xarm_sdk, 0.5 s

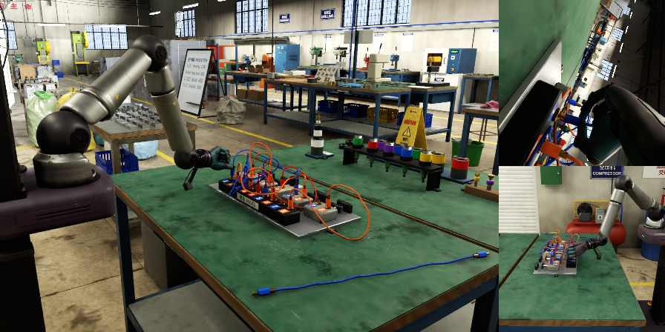R 661 226 94, 90 -30 -31, 31 95 0, 0, tips 16 37 106, 20 54 108, 7 45 62, -10 43 56, -22 42 51. Base. Camera -91 -1014 510, 53 80 -27, 84 -55 0
arm.set_servo_cartesian([660.9, 226.2, 94.2, 179.1, 72.1, 161.0])
arm.set_gripper_position(0)
arm.move_thumb(16.2, 37.0, 106.0)
arm.move_index(20.4, 53.7, 107.7)
arm.move_middle(6.7, 44.7, 62.4)
arm.move_ring(-10.1, 43.0, 55.9)
arm.move_little(-22.2, 41.8, 51.2)
base.move(0.0, 0.0, 0.0)

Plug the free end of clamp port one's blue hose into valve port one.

arm.set_servo_cartesian([650.5, 219.1, 88.8, 179.7, 70.5, 161.5])
arm.set_gripper_position(4)
arm.move_thumb(21.4, 60.8, 89.5)
arm.move_index(24.4, 31.2, 90.2)
arm.move_middle(6.7, 44.7, 62.8)
arm.move_ring(-10.2, 42.7, 56.0)
arm.move_little(-21.9, 41.8, 51.3)
base.move(0.0, -0.1, 0.0)
